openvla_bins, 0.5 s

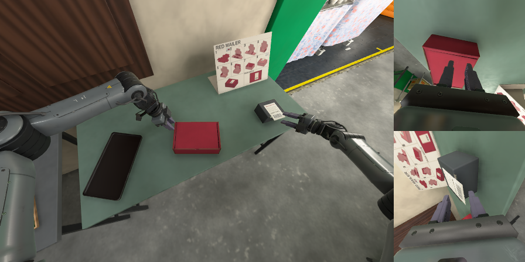R 499 -74 762, -60 -38 70, 16 81 57, 44. L -130 -31 681, 34 44 83, -1 -88 47, 28. Base. Head 0 62. Camera 732, 0 -47 -88

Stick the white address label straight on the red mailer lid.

117 120 140 128 128 129 37 128 128 128 128 128 128 77 128 128 128 128 128
